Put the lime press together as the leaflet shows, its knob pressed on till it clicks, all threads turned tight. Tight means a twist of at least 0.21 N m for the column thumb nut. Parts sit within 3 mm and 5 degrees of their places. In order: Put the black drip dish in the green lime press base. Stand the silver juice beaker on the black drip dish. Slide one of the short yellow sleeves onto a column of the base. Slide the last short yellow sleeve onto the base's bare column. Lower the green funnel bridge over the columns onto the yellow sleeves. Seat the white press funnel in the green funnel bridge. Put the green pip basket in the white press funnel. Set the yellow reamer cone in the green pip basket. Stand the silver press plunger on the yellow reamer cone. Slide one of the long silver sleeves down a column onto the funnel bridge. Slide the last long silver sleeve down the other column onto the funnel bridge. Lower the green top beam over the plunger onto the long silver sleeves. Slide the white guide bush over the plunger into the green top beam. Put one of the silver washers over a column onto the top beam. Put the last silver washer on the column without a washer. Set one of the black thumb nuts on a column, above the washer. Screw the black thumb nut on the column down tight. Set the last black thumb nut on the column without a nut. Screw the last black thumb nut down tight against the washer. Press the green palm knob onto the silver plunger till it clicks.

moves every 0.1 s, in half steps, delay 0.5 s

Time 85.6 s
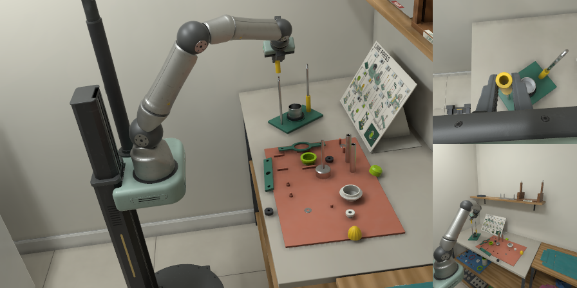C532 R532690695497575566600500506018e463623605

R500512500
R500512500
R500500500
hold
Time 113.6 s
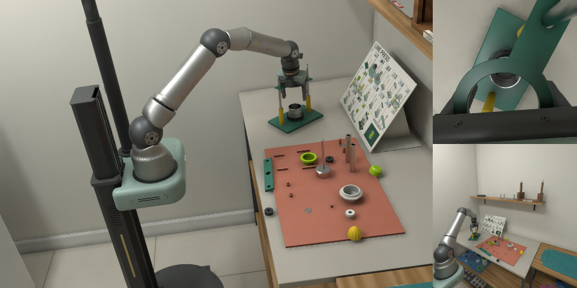C532 R548739704507598516590501456078e476645645

R502512502
R502512502
R502510502
R502510502
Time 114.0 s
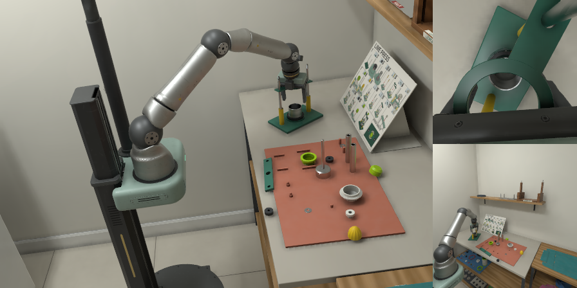C532 R548741704507598516590501456078e477646645

R502512502
R502514502
R502512502
R502512502
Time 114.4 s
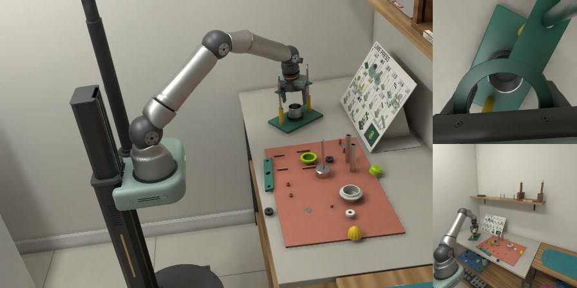C532 R548744704507598516590501456078e478647646

R502512502
R502512502
R502510502
R502510502
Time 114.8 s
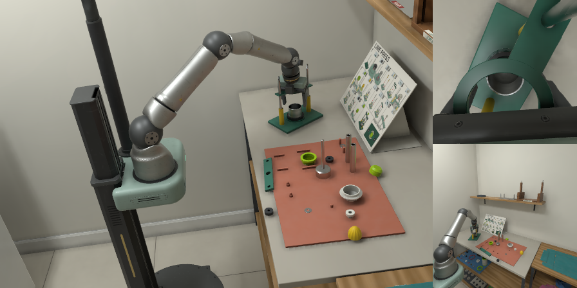C532 R548746704507598516590501456078e478648646

R502512502
R502514502
R502512502
R502512502
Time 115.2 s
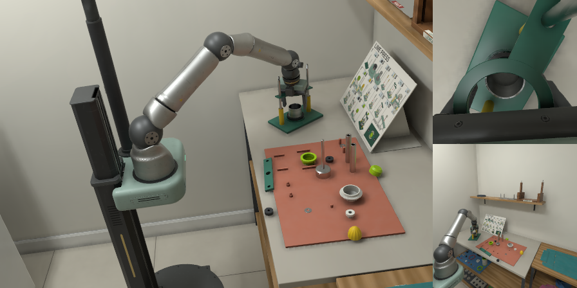C532 R548749704507598516590501456078e479649646

R502510502
R502510502
R502510502
R502514502
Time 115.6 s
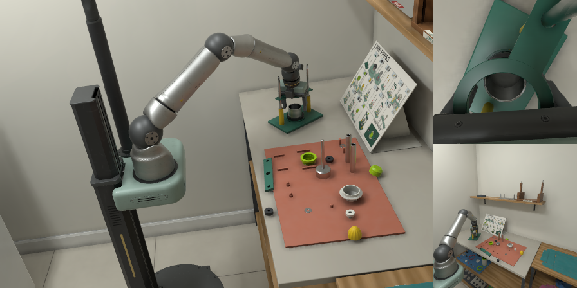C532 R548751704507598516590501456078e479650647

R502512502
R502512502
R502510502
R502512502
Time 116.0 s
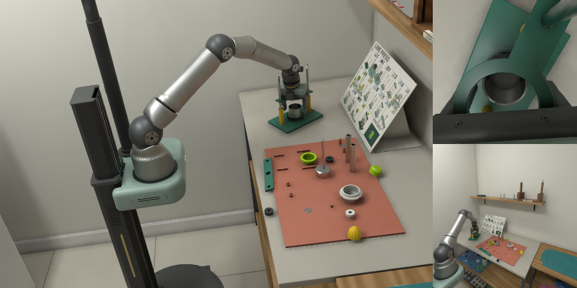C532 R548753704507598516590501456078e480651647

R502514502
R502508502
hold
hold
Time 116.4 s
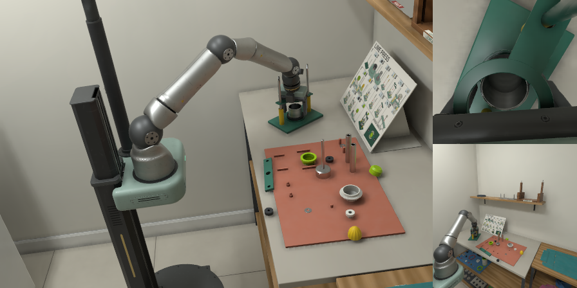C532 R548756704507598516590501456078e481652647

hold
R502500502
R502504502
R502506502
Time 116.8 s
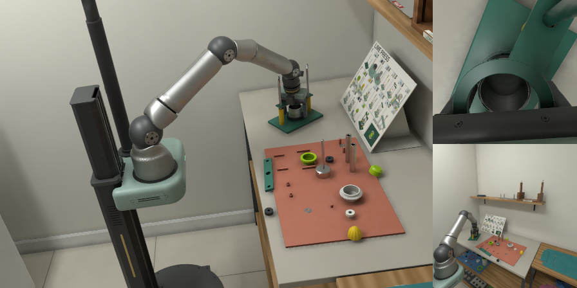C532 R548758704507598516590501456078e481654648

hold
hold
R500500500500500500500
hold
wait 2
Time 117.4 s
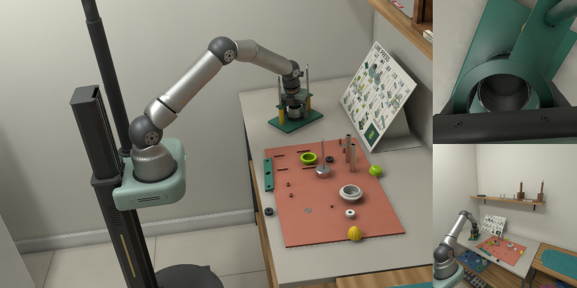C532 R548759704507598516590501456078e482654648

hold
R500500500500500500514
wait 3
R500486500
R500456500
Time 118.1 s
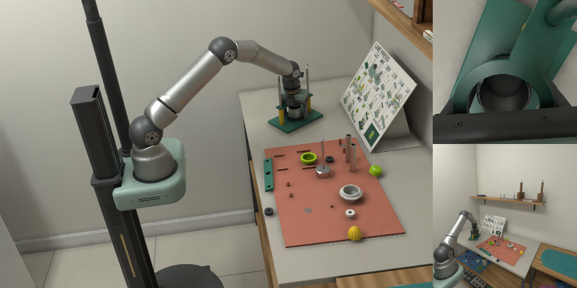C532 R548759704507598516590501456078e482654648

R502420500
R502392500
R502386494498500502500
R505398480
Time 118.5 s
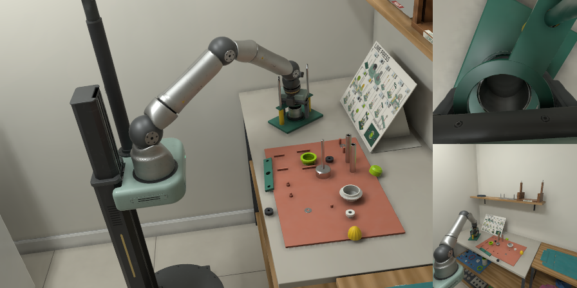C532 R548759704507598516590501456092e482654648

R517414453
R527428420498500502500
R533440396496502502500
R536456383496502502500
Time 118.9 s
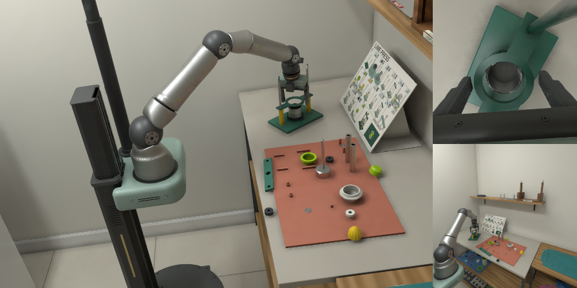C532 R548740704508598516590500456092e478647646

R534466375496500502500
R531472372496500502500
R527478372494500502500
R525484370494500502500
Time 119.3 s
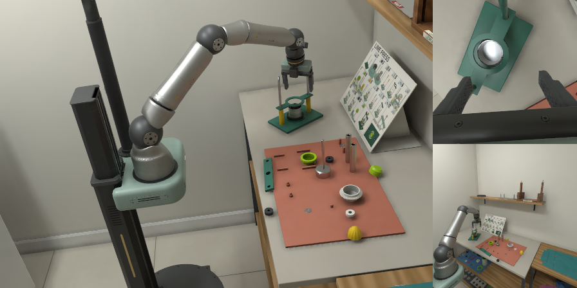C532 R552722690506599515590501455092e474639638

R523488368494502502500
R521492368
R519496368496500502500
R519504366494500502500
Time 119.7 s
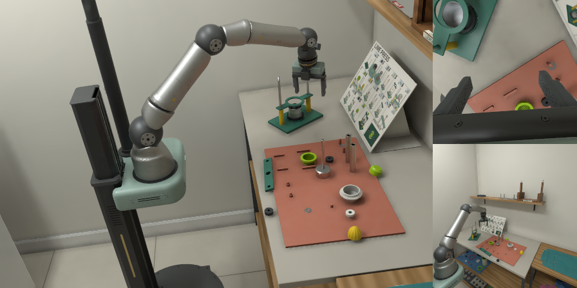C532 R559714663505599512589501455092e475634626

R521510368494502502500
R521518368494502502500
R519524368494500502500
R519532372
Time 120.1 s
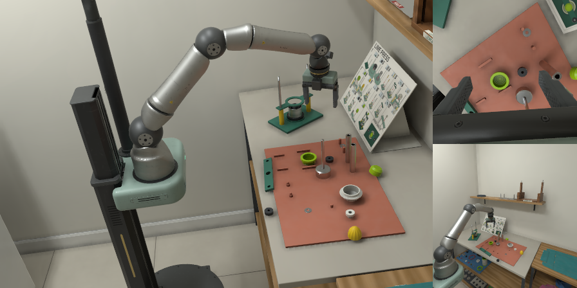C532 R564712634504600508589501454092e475633614

R520540374496502500500
R520552378494502500500
R519566390
R516582409496500502500
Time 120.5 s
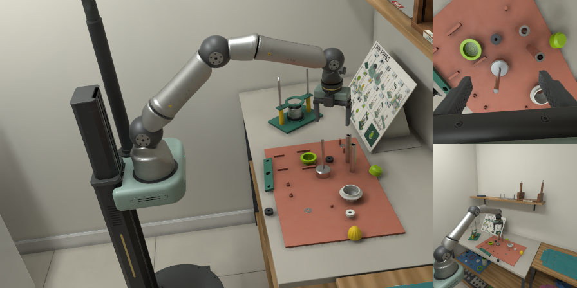C532 R568715604501600504589501454092e479636603

R509584433
R506574466
R503550488
R500524498
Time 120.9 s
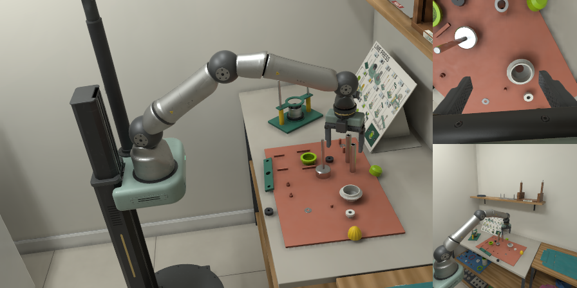C532 R573725577501600501589500453092e484644592

R500504500
hold
R500500500
R500510500500500500486
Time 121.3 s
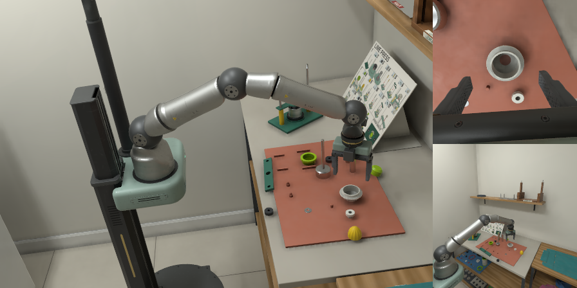C532 R575742565499600500588501453092e490656585

R498532500
R498548498
R500546498
R500534500
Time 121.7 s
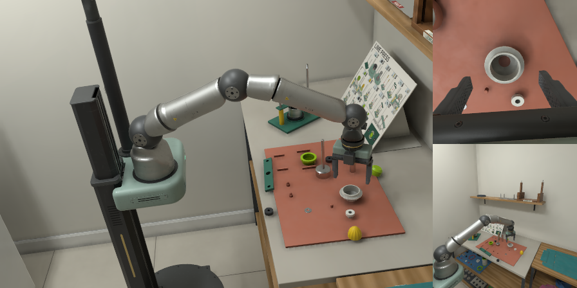C532 R575743565500600500588500453092e491657585

R500526502
R500516500
R500506500
hold
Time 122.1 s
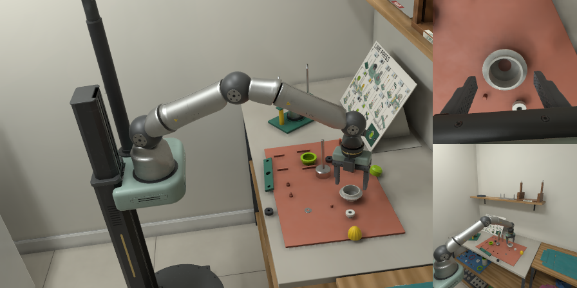C532 R574750565499600500588500453078e492659584

hold
hold
R500500500500500498460
R500500500500500498460
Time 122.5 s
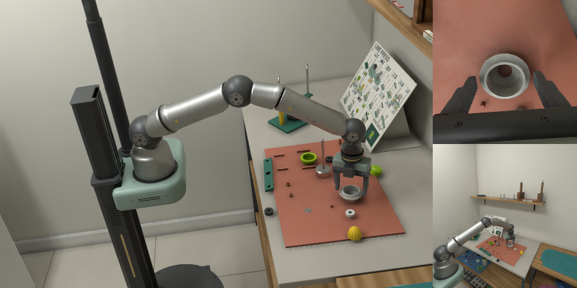C532 R574755565500600500588500453078e493662584

R500500500500500500460
R500500500500500502490
R500486500500500500490
R500456502500500500490
R499422512
R498400532500496500500e480450527
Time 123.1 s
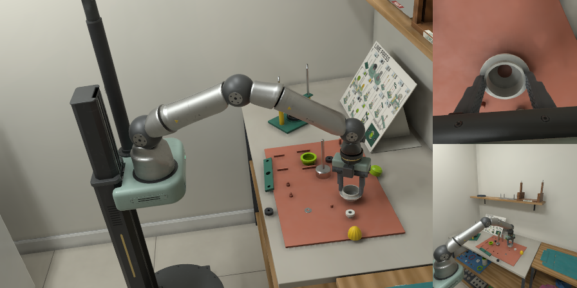C532 R574755565501600500588499453055e493661584

R496392556
R493402581500494500500
R491420601500494502500
R490436615500494502500
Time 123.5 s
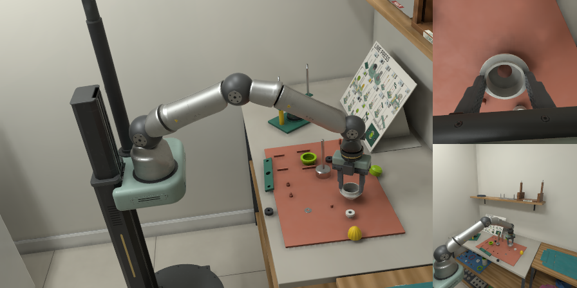C532 R574751565500600500588500453054e492659584

R490450623500494500500
R488458625500492500500
R487466627500492502500
R485472629500492500500
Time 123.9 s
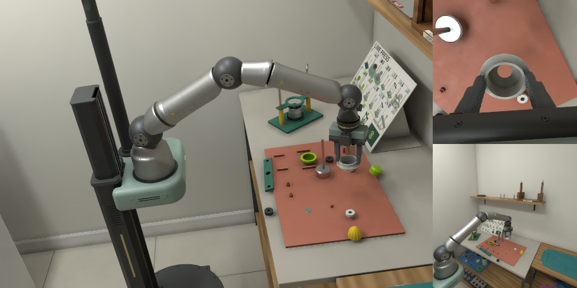C532 R574729577501600500590499456054e487648591

R481478630500492500500
R477486630502492500500
R477494630502492500500
R473498630500492500500
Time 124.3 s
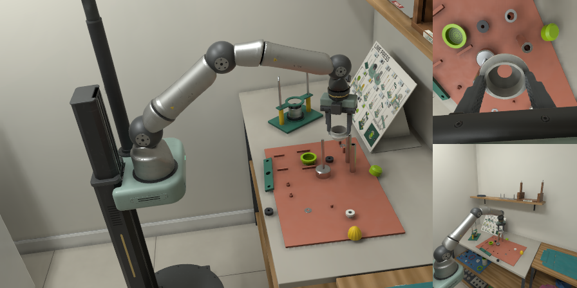C532 R571717603501600500592499461054e482640603

R469500630500492500500
R469502628500492500500
R467502627500492500500
R463504627500494500500
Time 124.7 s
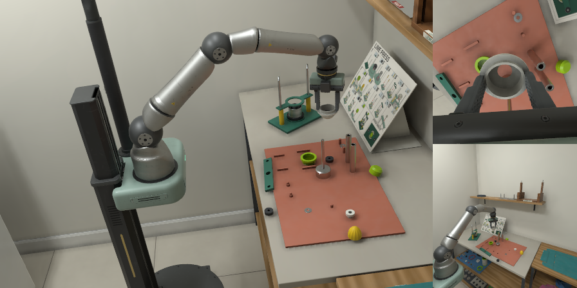C532 R567712632500600500594500466054e479637615

R461508627502494500500
R460518625502494500500
R464534613500494500500
R472552590500496500500
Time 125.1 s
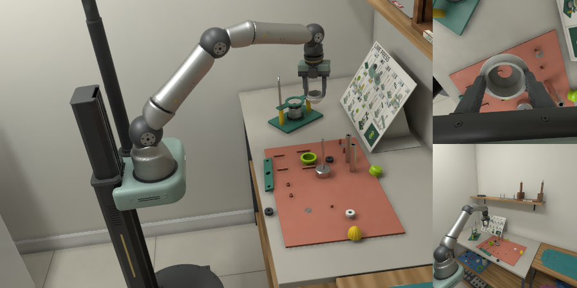C532 R561712660501600500596499472054e478638627

R480564561
R490564533502498500500
R497548512
R498524502500498500500
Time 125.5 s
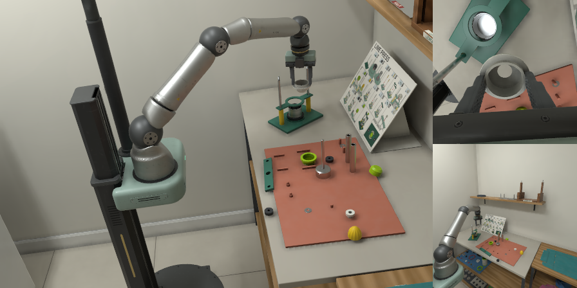C532 R552714688500600500597500477054e476642640

hold
hold
hold
R502502500
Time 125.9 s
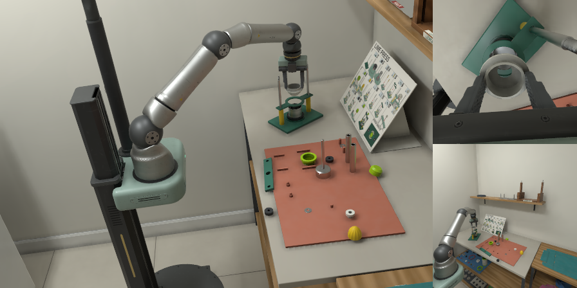C532 R548727703500600500598500479054e477649649

R502506500
R500510500
R500510500
R500510502
R500510502
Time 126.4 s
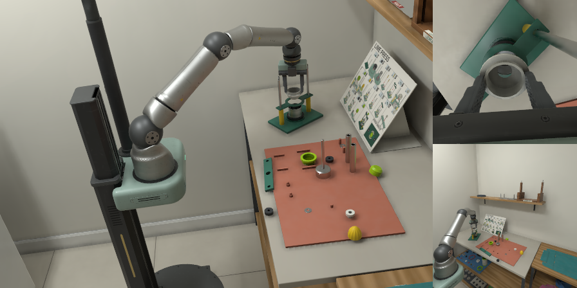C532 R547730703500600500598500480054e478650649

R500510500
R500512498
R500512500
R500510500
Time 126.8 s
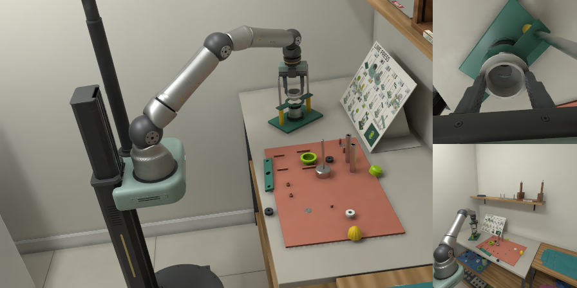C532 R548732703500600500598500480054e478650649

R500510500
R500512500
R500512500
R500512500
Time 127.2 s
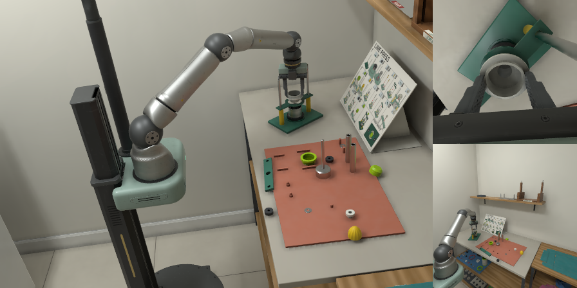C532 R548734703500600500598500480054e479651650

R500510500
R500510500
R500508500
hold
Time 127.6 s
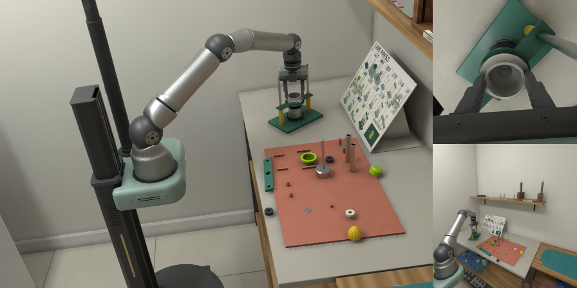C532 R548737703500600500598500480054e479652650

R500502500
hold
hold
R500502500500500502527
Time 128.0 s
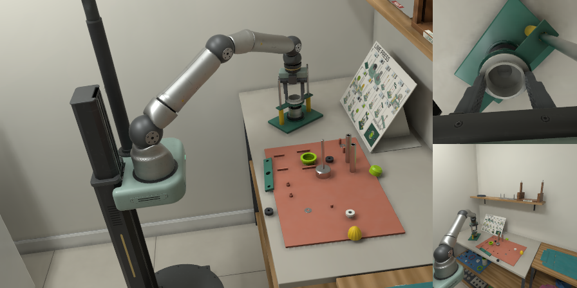C532 R548739703500600500598500480054e480653650

hold
R500502500500500500500
hold
R502484500
R504454498
R515424489
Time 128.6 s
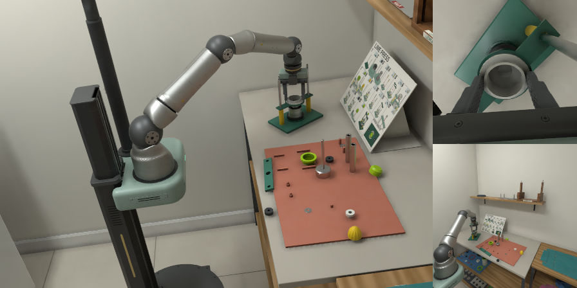C532 R548740703500600500598500480075e480653650

R538408473
R553412456
R552432440
R539458423
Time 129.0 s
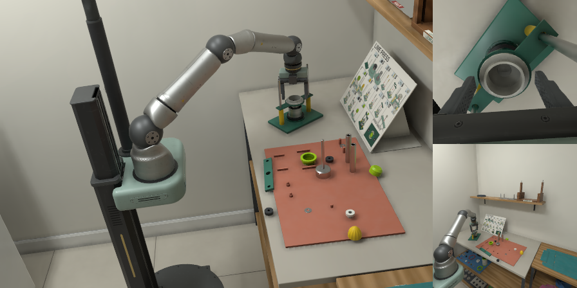C532 R548737703500600500598500480081e480653650

R519486400500502500500
R500506382
R487524373
R479538373
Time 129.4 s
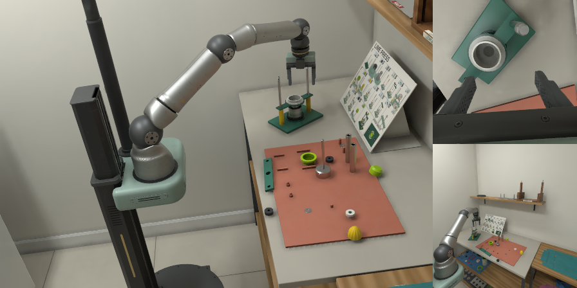C532 R556718696500600500598500480081e481652647

R475546375
R476552379498502500500e481468451
R476560381e487480457
R476566385e495488454
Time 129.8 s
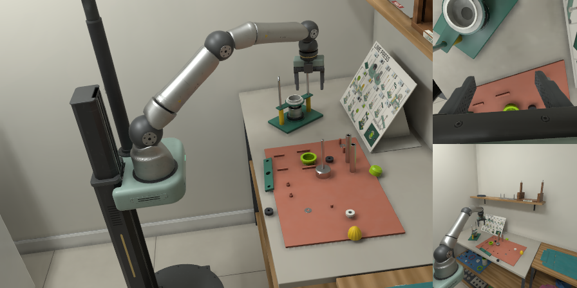C532 R559716673500600500598500479081e480644635

R477570393e503496456
R480570413e510504465
R486564443
R494546470
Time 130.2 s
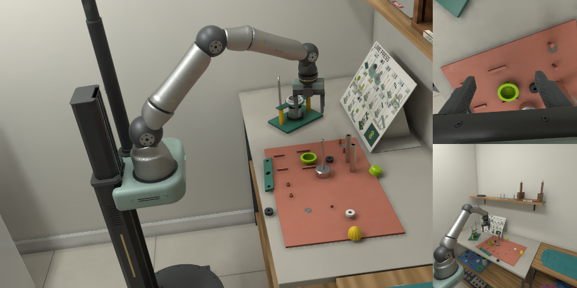C532 R554727646500600500598500478081e475634621

hold
R500504498
hold
hold
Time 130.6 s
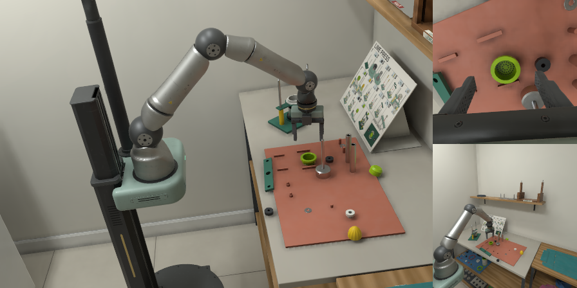C532 R549743625500600500598500478081e475633612

R500524500502502502500
R500548500
R502554500
R500544502
R498532502
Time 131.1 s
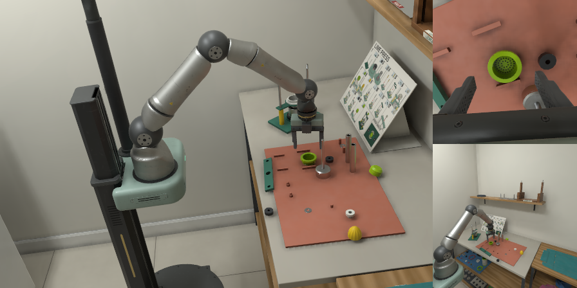C532 R549747623500600500598500478081e477634611

R500522500
hold
R500504500
R500500500
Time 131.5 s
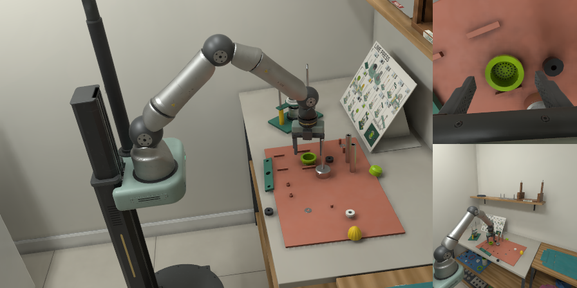C532 R549755623499600500597501477081e481638610

hold
R500500500500500500460
R500500500500500500460
R500500500500500500460
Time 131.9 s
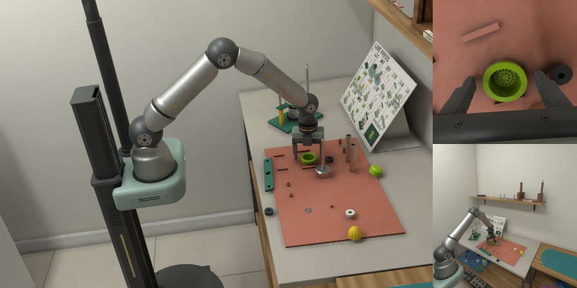C532 R549760623499600500597501477081e483641611

R500500500500500498490
R500494500500500500490
R500470502500500500490
R502444506
R504422526
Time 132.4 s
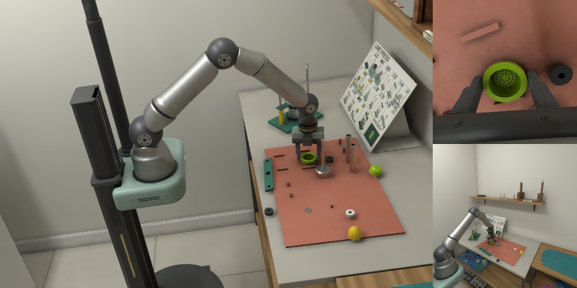C532 R549760623499600500597501477058e483641611

R510412551
R513412575
R516422589500498500500
R517432599
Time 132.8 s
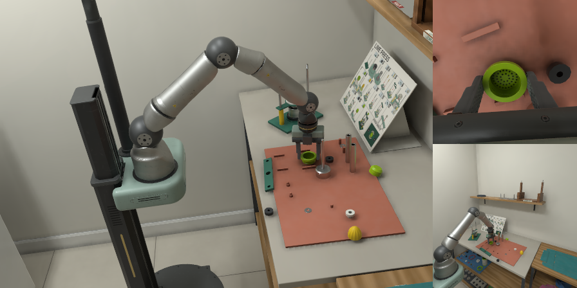C532 R549758623500600500597501477058e482639611

R517438605
R517442609
R515448609500498500500
R512454613
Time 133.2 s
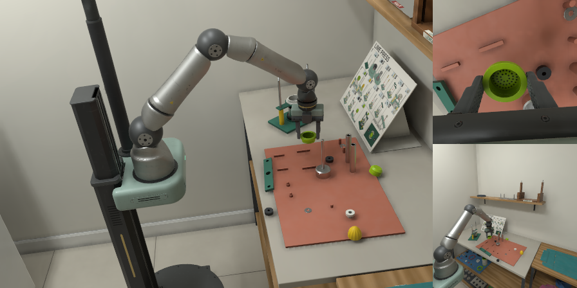C532 R551739633500600500597500477058e476633614

R506460616
R492470617
R480482614500498498500
R469500602
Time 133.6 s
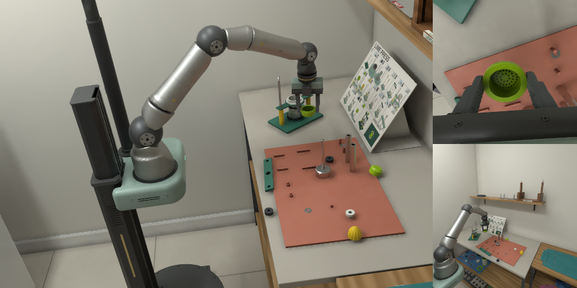C532 R555725656500600500598500478058e476635624

R466520587
R472544564502500500500
R481564543
R489566521
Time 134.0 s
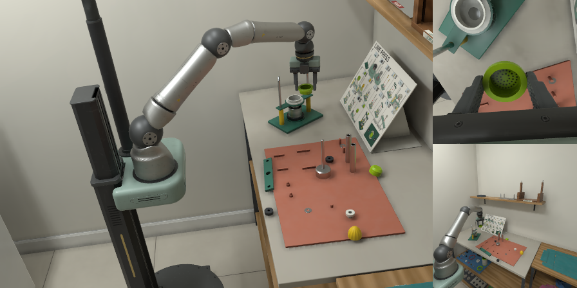C532 R555716681500600500598500479058e478642637

R497554508
R498530502
hold
hold
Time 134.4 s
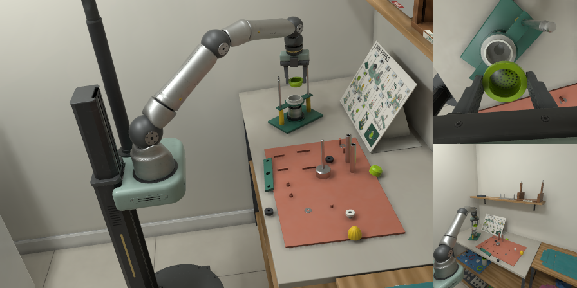C532 R549720700501600500598499480058e477647647

hold
hold
R500504500
R502508500
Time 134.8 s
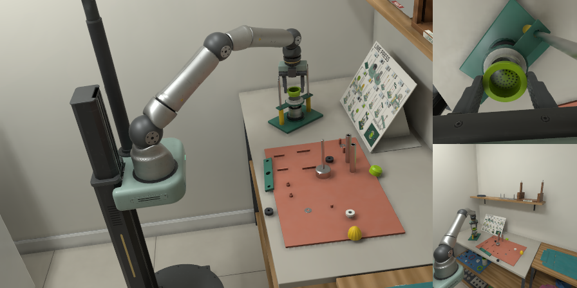C532 R547731703500600501598500480058e478650649

R502510500
R500510500
R500510500
R500510500
R500510500
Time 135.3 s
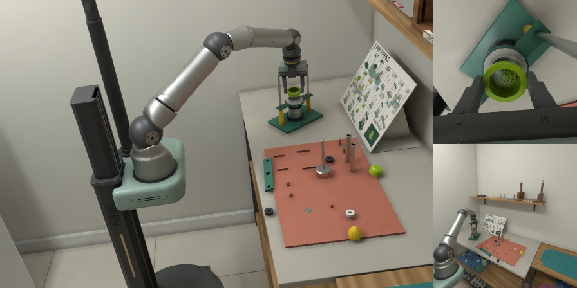C532 R547732704500600501598500480058e478650649

R500510500
R500510500
R500510500
R500510500
